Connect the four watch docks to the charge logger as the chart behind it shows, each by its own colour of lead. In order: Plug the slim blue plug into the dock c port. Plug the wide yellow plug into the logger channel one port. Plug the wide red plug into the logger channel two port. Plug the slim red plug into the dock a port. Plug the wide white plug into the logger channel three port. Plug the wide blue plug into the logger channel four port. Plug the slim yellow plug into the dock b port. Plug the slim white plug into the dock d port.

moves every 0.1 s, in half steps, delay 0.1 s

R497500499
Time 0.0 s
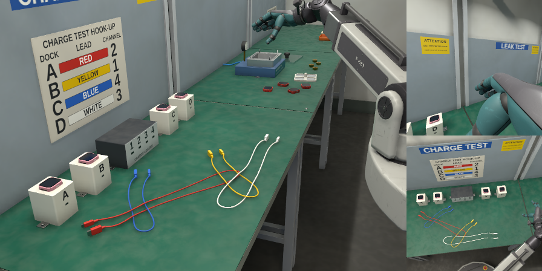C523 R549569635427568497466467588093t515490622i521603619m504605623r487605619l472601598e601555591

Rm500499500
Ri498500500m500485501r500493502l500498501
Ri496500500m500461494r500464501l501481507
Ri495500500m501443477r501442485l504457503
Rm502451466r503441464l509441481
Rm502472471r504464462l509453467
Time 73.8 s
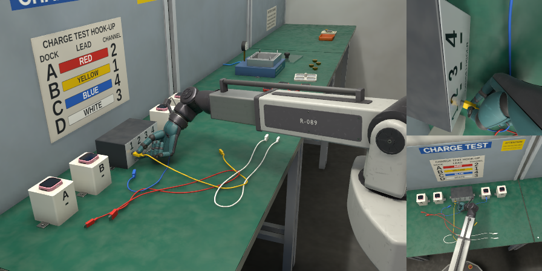C523 R444639537417510445507599507000t516545621i516564622m507533571r492528565l483531557e504604542

R494500510500486500500
hold
hold
hold
R493500500499502503500t505521488i504476492
R490500499498504504500t505522487i504474491
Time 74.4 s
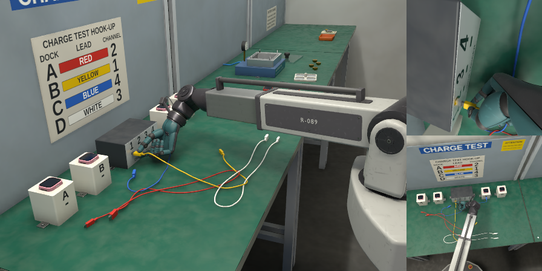C523 R444639539422510438507599508000t515545621i516564622m507533571r492528565l483531557e501604547

R491502501501504502500t505522487
R489500501504502500500t505521488i502472490
R489496504508502498500
R489496504508502498500
R491498501t510521489i505473491
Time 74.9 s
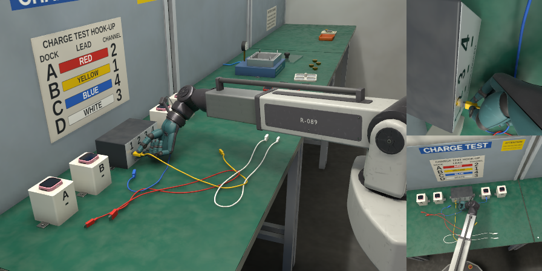C523 R443638539421511440507599510000t513547619i515564622m506533571r492528565l483531557e501603546

R490498499498500501500
R488500500493500504500
R487504501490500506500
R487504501491500505500
R487502501495500503500
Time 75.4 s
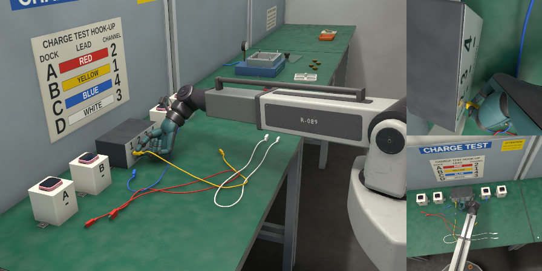C523 R443638539421508440506600507000t515546620i515564622m507533571r492528565l483531557e500604547

R484500500502500499500
R484498500506500499500
R486498499506500499500
R486498499
hold
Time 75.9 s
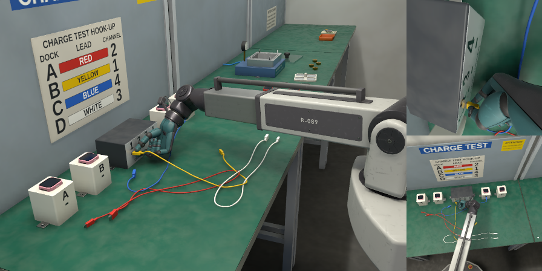C523 R442638540421510440506599508000t516546620i515564622m507533571r492528565l483531557e499604548

hold
R489502497495502507500t507523486i506470489
R487504498492504514500t507525485i506468488
R488504500494506513500i506468487
R488502500499506510500
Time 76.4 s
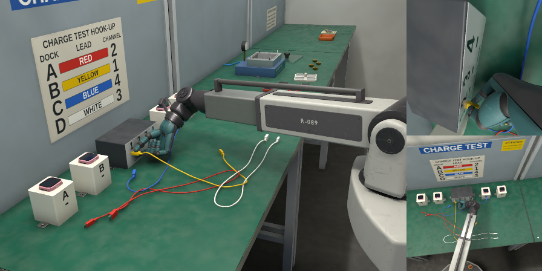C523 R441638540420505440502600505000t515547620i515564622m507533571r492528565l483531557e500606548

R487500501500502507500
R485498502
Rt505526484
R485498502499502503500
hold
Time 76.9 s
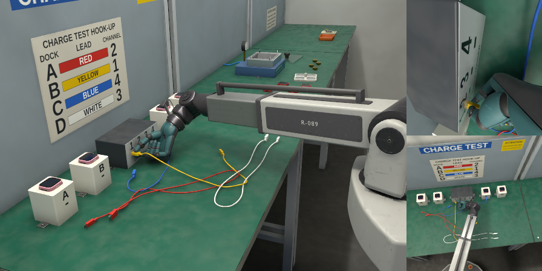C523 R441638540419501442498600504000t514547619i515565622m507533571r492528565l483531557e502608547

hold
R485498502498500501500
R485498502497498502500
R483498503500496500500
R483498503502498499500
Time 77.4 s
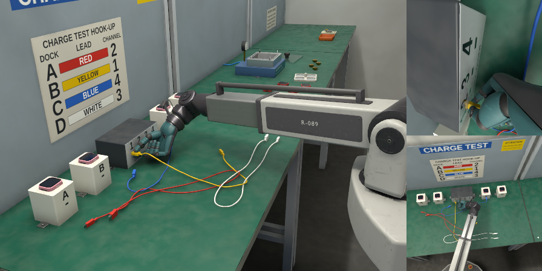C523 R441638540419499442498600502000t513548619i515565623m506533571r492528565l483531557e501608548

R483498503502500499500
R483498503
R483498503499500503500
hold
hold
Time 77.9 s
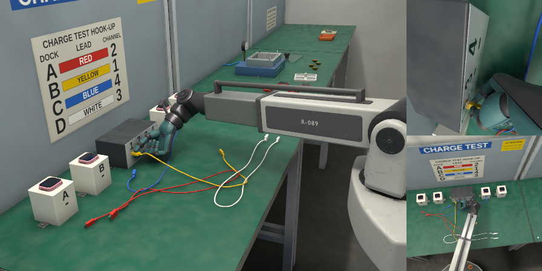C523 R440638540420501440500600502000t512548619i515566623m506533571r492528565l483531557e500607549

hold
R490500499
R496502498
R499504498
R502504499
R503504498
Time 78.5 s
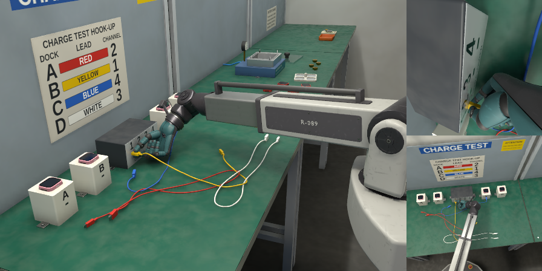C523 R441638540420501440499600502000t513547619i515565622m506533571r492528565l483531557e500608549

R503504498
Rt505527483i505468488
hold
R502502499
hold
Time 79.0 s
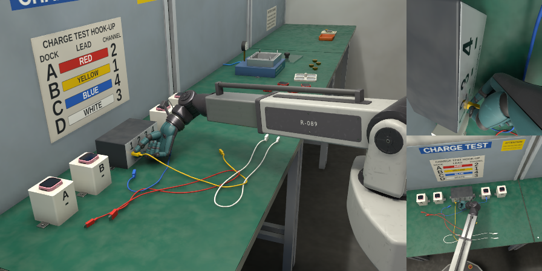C523 R441639540420500440498600502000t514547620i517564623m506533571r492528565l483531557e501608548

Rt504521488i503476492
Rt501507496i501492498r500500499
R500502500t500499500i499500500r500501500
Ri499501500r499500500
Ri499501500r500500499
